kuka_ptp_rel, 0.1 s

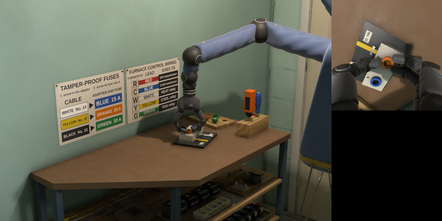R joints 101 6 -103 92 -78 10 133, 732 150 54, 0 0 -100, 73 68 1, 20, tips 0 -22 158, 15 20 161, -15 21 160. Torso joints 637. Camera -669 1781 808, 66 -69 -29, -73 -69 -1

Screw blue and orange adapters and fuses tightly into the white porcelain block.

PTP_REL {A1 1.07, A2 -0.24, A3 -1.46, A4 0.28, A5 1.49, A6 0.96, A7 4.67}
GRIP(5.5)
